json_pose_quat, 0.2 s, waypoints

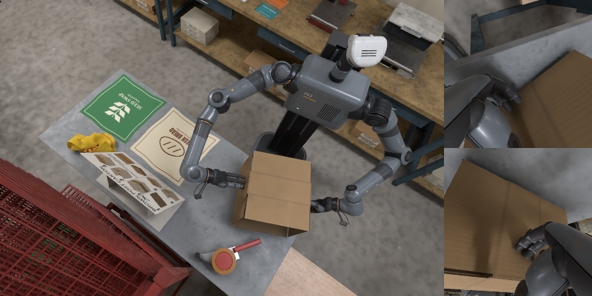R 565 -159 215, -22 97 14, -40 5 -91, 80, tips 17 -1 124, 28 96 125, 6 95 125, -17 95 121. L 470 136 92, 23 -97 4, -1 4 100, 82, tips 16 3 123, 28 -95 124, 6 -95 125, -17 -95 121. Base. Camera 921 -151 1299, -40 -13 -91, -45 89 7
{"right": {"position": [0.565, -0.159, 0.215], "rotation": [0.721, -0.651, 0.057, 0.229], "gripper": 0.080, "thumb": [0.017, -0.001, 0.124], "index": [0.028, 0.096, 0.125], "middle": [0.006, 0.095, 0.125], "ring": [-0.017, 0.095, 0.121]}, "left": {"position": [0.470, 0.136, 0.092], "rotation": [0.716, 0.689, 0.080, 0.084], "gripper": 0.082, "thumb": [0.016, 0.003, 0.123], "index": [0.028, -0.095, 0.124], "middle": [0.006, -0.095, 0.125], "ring": [-0.017, -0.095, 0.121]}, "base": [0.000, 0.000, 0.000]}

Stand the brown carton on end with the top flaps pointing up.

{"right": {"position": [0.564, -0.155, 0.216], "rotation": [0.728, -0.643, 0.056, 0.231], "index": [0.028, 0.095, 0.125], "middle": [0.006, 0.094, 0.125], "ring": [-0.017, 0.094, 0.121]}, "left": {"position": [0.471, 0.133, 0.092], "rotation": [0.714, 0.691, 0.080, 0.082], "gripper": 0.079, "thumb": [0.018, 0.001, 0.124], "ring": [-0.017, -0.096, 0.121]}}
